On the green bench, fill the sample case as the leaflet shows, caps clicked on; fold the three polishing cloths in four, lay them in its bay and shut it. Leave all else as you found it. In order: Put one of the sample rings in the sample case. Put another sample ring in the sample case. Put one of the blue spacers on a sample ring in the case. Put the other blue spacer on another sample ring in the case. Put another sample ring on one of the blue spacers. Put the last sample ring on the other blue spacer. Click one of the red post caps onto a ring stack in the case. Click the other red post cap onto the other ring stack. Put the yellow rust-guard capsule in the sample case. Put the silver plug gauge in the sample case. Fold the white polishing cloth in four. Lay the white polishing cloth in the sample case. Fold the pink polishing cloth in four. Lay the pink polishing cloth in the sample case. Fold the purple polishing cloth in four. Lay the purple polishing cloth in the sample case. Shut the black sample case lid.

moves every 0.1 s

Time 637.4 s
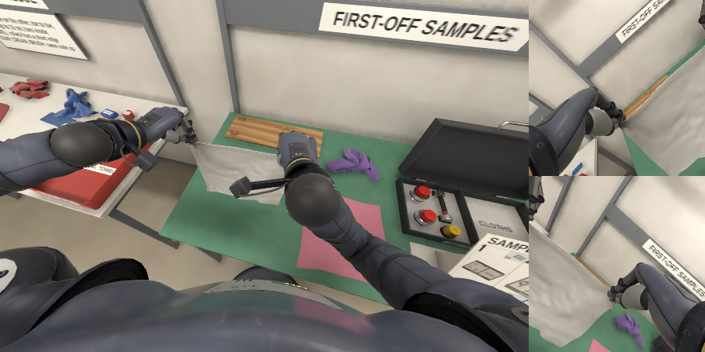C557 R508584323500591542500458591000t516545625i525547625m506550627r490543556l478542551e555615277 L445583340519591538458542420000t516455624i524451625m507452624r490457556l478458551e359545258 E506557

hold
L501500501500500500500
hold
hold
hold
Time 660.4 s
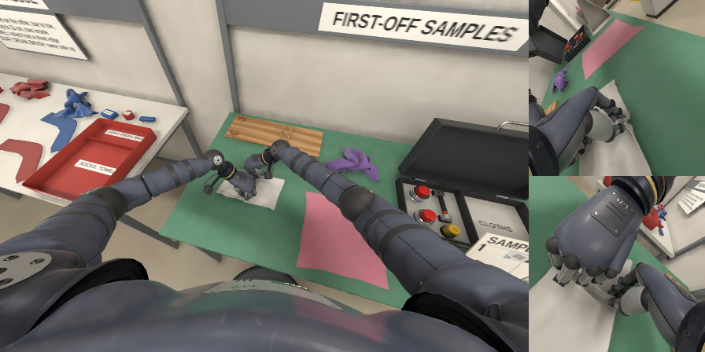C557 R483665362500600500403500526000t515537625i525551626m506551626r490540563l479539557e554598298 L477665337501600500403501526001t515465624i523450625m507448625r490460565l479461559e398595296 E506557

Rr500500497 L498505500r500500497l501499497
Rt503532486i494486494r500500497l500500498 L498506499i497512495r500500497
Rr500500497l500500498 Lm496514493l501500498
R501505501i495485493l500500498 Lt502471488r500500497l500500498
Ri499483493r500501498l500501498 L498505499l500500498
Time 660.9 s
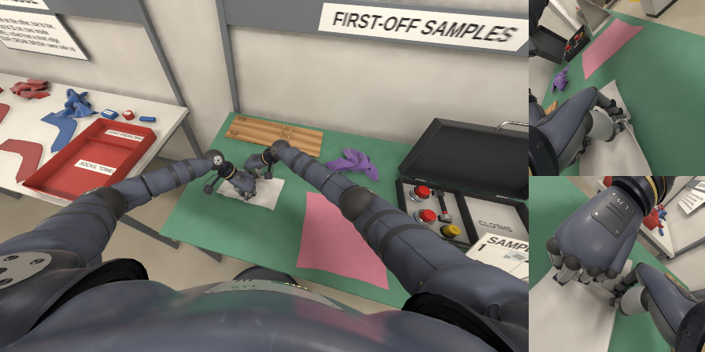C557 R483665362500600500403500526000t514537625i520552626m506551626r491540559l479539554e554598298 L477665337501600500403501526000t516464624i524451625m508448625r490460561l479460555e398596296 E506557

Lm498515492r500500497l500500498
Rr499501499l500501499 Lr500499497l500499498
R502504501r499501499l500501499 Li496512494l500499498
Lt503471487
Rr500501499l500501499 Lr499499499l500499499
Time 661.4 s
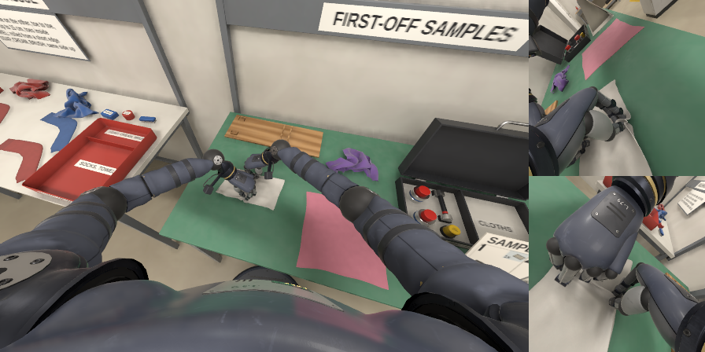C557 R483665362500600500403500526000t514537625i517552626m506551626r490541557l478541552e554598298 L477665337501600500403501526000t515464624i525451625m506449625r490459557l479459552e398596296 E506557

Rr500501499 L498506499i495512495l500499499
Lr500499499
Rr500502499 L498505499r500499499
hold
hold
Lt504470487r500499500
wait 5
R502501501 L498502500500500501500
R502497501 L498497499
